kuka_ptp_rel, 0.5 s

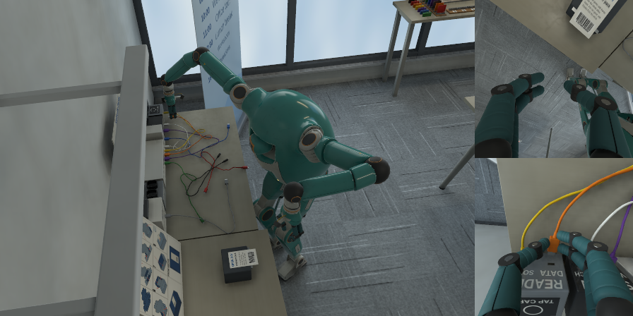R joints 81 115 -124 72 147 -48 -125, 202 -742 799, 4 3 -100, 37 93 5, 10, tips 0 -15 145, 12 13 146, -12 13 147. L joints 84 115 -61 122 -69 82 -60, 361 405 986, 1 -5 -100, 1 -100 5, 30, tips 0 24 145, 12 -23 146, -12 -23 146. Torso joints 431. Base. Camera 1071 1097 2312, -42 -59 -69, -79 62 -5

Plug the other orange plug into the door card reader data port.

R: PTP_REL {A1 -0.31, A2 -3.33, A3 -0.57, A4 -4.24, A5 2.65, A6 -1.30, A7 -2.81}
R: GRIP(0.0)
L: GRIP(30.0)
